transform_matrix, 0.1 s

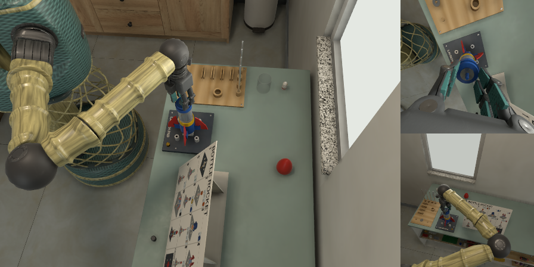R 561 -424 242, 0 -1 -100, 63 -78 1, 43. Base. Camera 577 -1101 1236, 2 47 -88, 99 -16 -6
matrix: 0.776 0.631 0.001 0.561 0.631 -0.776 -0.012 -0.424 -0.007 0.010 -1.000 0.242; gripper: 0.043
base: 0.000 0.000 0.000

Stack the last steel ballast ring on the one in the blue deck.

matrix: 0.776 0.631 0.001 0.561 0.631 -0.776 -0.012 -0.423 -0.007 0.010 -1.000 0.262
